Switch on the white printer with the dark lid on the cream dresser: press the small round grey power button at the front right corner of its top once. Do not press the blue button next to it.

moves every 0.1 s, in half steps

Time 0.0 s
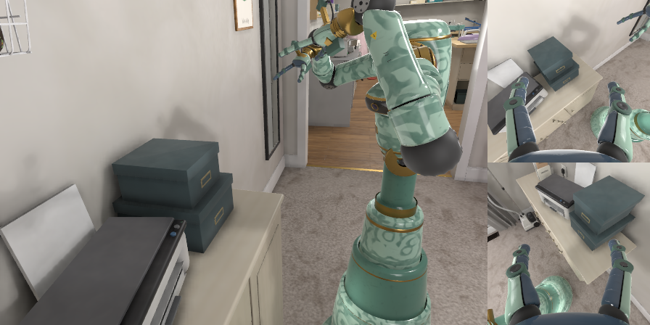C524 R528542502437555446436502577083t500451596i500549597e578556570 L526518428445550567582518554083t500550596i500451597e571552378

R502498502 L504498501
Lt500495502i500503501
Lt500475507i500513505
Lt500454505i500528507
Lt500439493i500536505
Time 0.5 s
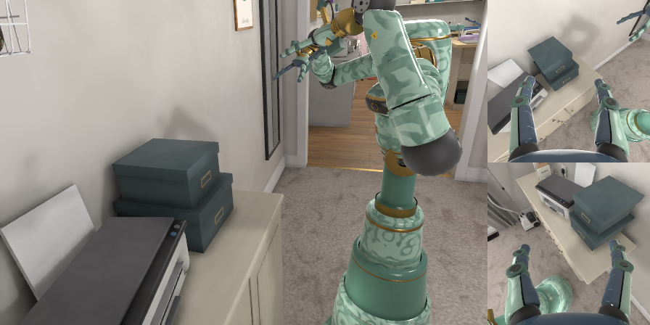C524 R528542502437555446436502577083t500451596i500549597e577556570 L526518428445550567582518554055t500527603i500461601e571552378

Lt500448484i500533502
hold
Li500506500
Lt500492495i500512498
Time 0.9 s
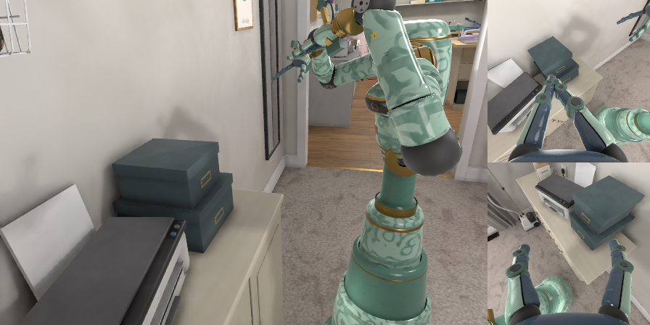C524 R528542502437555446436502577083t500451596i500549597e577556570 L526518428445550567582518554000t500486595i500480604e571552378

Lt500497497i500515494
Lt500506500i500516483
Lt500513501i500511471
Lt500512500i500508471
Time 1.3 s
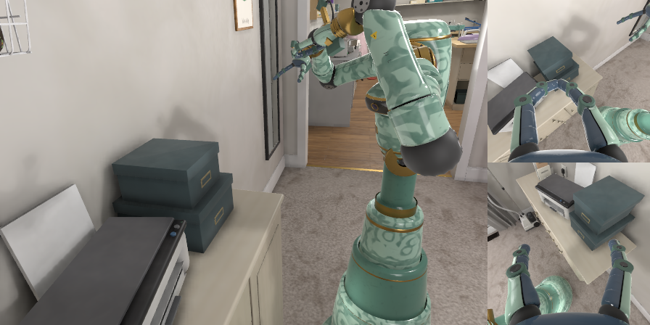C524 R528542502437555446436502577083t500451596i500549597e577556570 L526518428445550567582518554000t500496596i500489588e571552378

hold
Lt500504500i500499493
Li500499498
Lt500501500i500500499
L498506502500498500500i500500498
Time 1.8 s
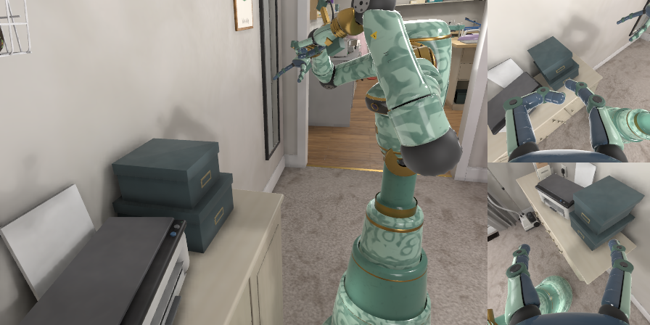C524 R528542502437555446436502577083t500451596i500549597e577556570 L526518428445550567582518554000t500501596i500492573e571552378

L488518503500494500500t500499501i500501498
L474538502502486498500
L457562501501476494500
L447576501501472494500
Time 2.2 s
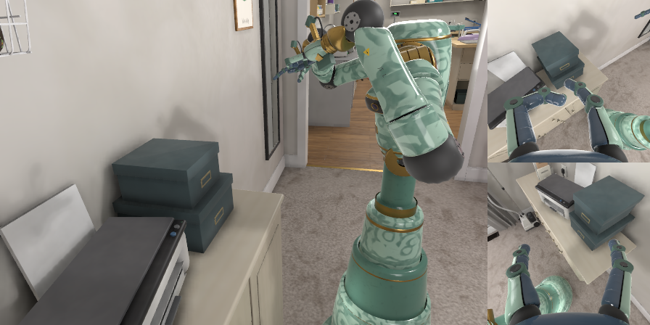C524 R528542502437555446436502577083t500451596i500549597e577556570 L520527428440551561576515563000t500500597i500493571e574557379

L443580500503470493500
L443580500503470493500
L443580500501472494500
L443578500501472494500
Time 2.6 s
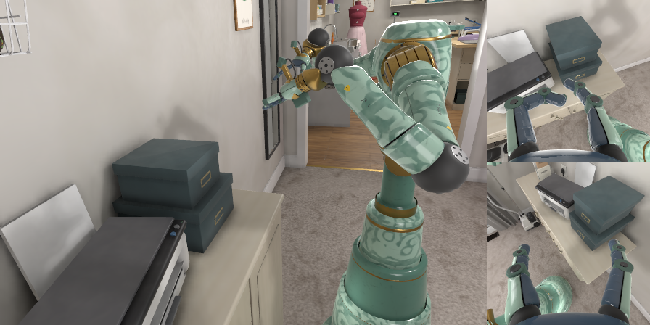C524 R528542502437555446436502577083t500450596i500549597e577556570 L506546428430554548561510578000t500500597i500493571e577562380

L443578500503470493500
L443578500503470493500e485486497
L443578500503470493500
L443578500501470494500
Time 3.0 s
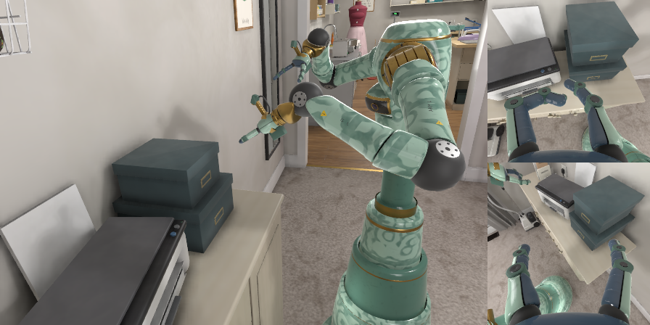C524 R528542502437555446436502577083t500450596i500549597e577556570 L492564427424557532542506590000t500500597i500493571e574560380

R504500501 L441576501501472494500
L438576499502472491500
L440576499502470491500
L441576501501470494500
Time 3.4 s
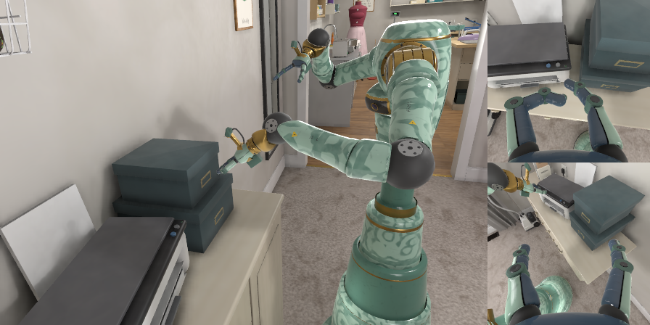C524 R528542502437555446436502577083t500450596i500549597e578556570 L478581426422561515521502598000t500500597i500493571e564562385

L439576503501472494500
L441570503503474493500
L447560501503476493500
L459544501501482496500
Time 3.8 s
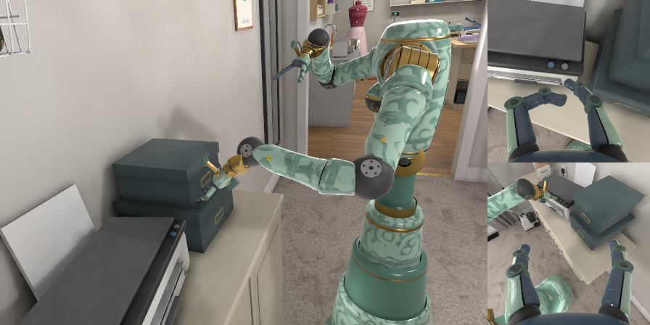C524 R528542502437555446436502577083t500450596i500549597e578556570 L464597426424565501501500600000t500500597i500493571e555574399

L474526502500488498500
L488512501
L500504500500498500500
hold
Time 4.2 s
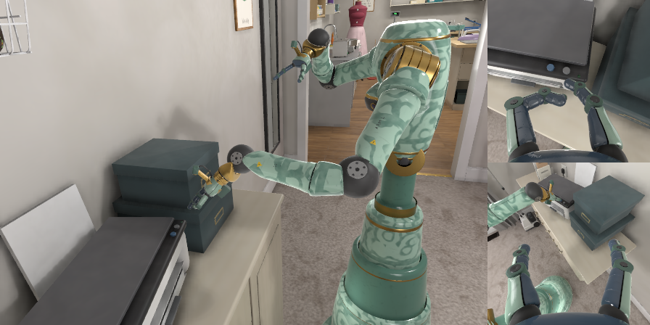C524 R528542502437555446436502577083t500450596i500549597e578556570 L460601426425566497496500600000t500500597i500493571e552576404

hold
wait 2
L502496502
L504494501
hold
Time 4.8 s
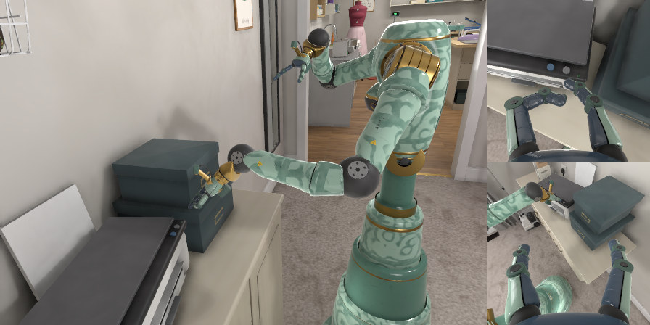C524 R528542502437555446436502577083t500450596i500549597e578556570 L461601426425566496496500600000t500500597i500493571e552576404

hold
L500500500
L485512499
L469526499
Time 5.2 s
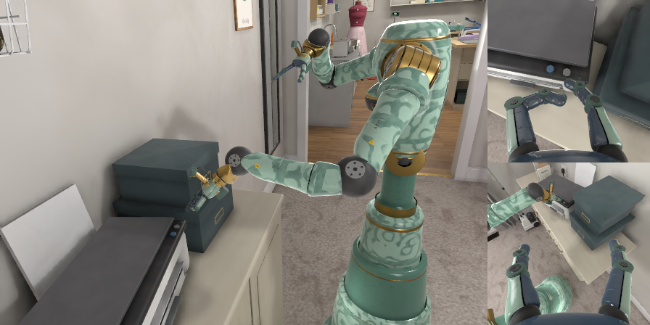C524 R528542502437555446436502577083t500450596i500549597e578556570 L458603425425566497496500600000t500500597i500493571e551576405

L463530498
L467526499
L477524499
L485520499
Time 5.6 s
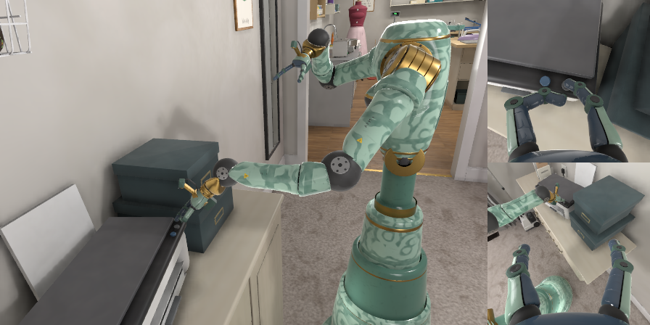C524 R528542502437555446436502577083t500450596i500549597e578556570 L451610425425566497496500600000t500500597i500493571e545576412

L496520499
L502518500
L504510501
hold
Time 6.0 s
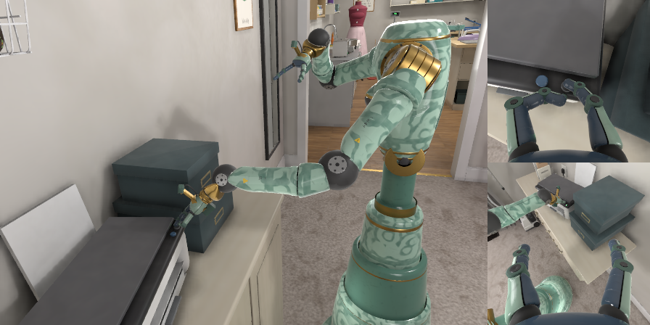C524 R528542502437555446436502577083t500450596i500549597e578556570 L450612425425566497496500600000t500499597i500493571e545577414

hold
L504490499t500501500
L508474500500500502500
L520452500501500504500
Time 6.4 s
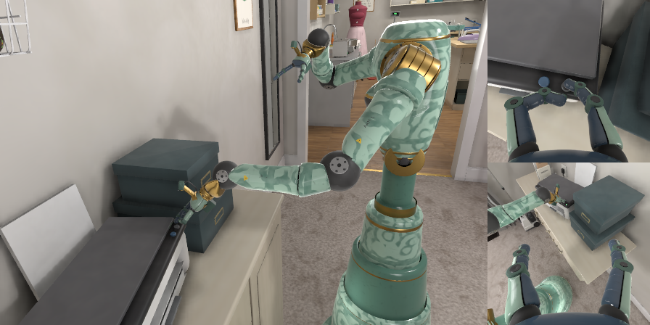C524 R528542502437555446436502577083t500450596i500549597e578556570 L451610425424565497496500600000t500500597i500493571e545576413

L533434501499500506500
L549432501500500508500e531494452
L560440503500500508500e536494449
L566448504499500506500
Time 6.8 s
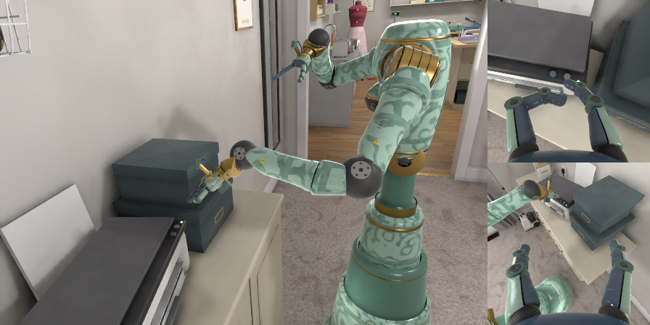C524 R528542502437555446436502577083t500450596i500549597e578556570 L462595426421561496496500600000t500500597i500493571e553576403

L566454504499500506500
L552466503
L533480501501500504500
L516490500
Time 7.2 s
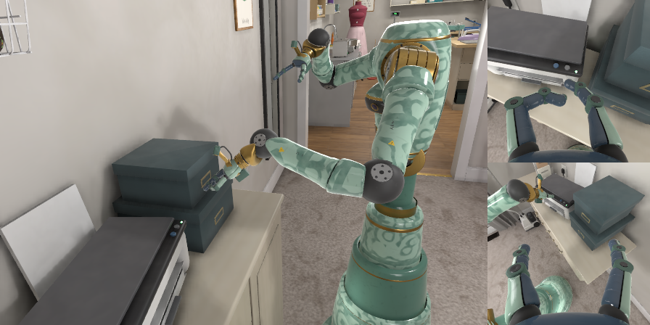C524 R528542502437555446436502577083t500450596i500549597e577556570 L471589426419558496496500600000t500500597i500493571e560575396

hold
hold
hold
hold
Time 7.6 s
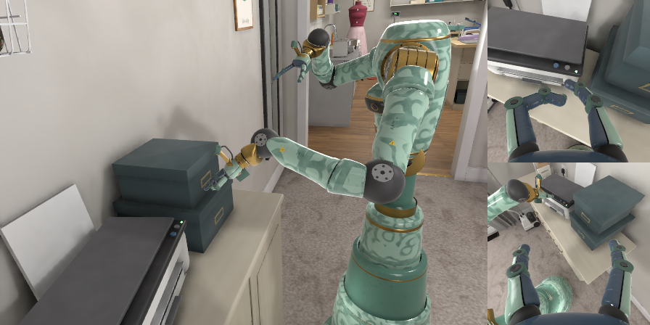C524 R528542502437555446436502577083t500450596i500549597e577556570 L472589426419558496496500600000t500500597i500493571e560575396

hold
hold
hold
hold
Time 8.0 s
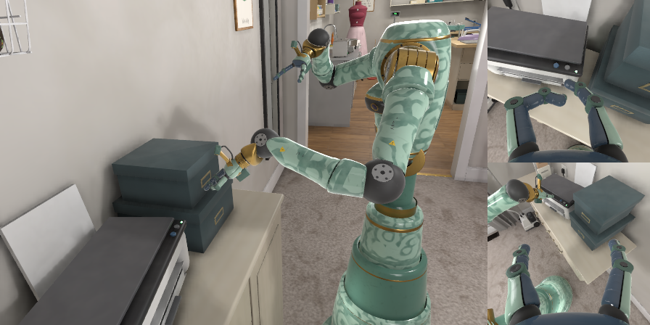C524 R528542502437555446436502577083t500450596i500549597e577556570 L472589426419558496496500600000t500500597i500493571e560575396

done
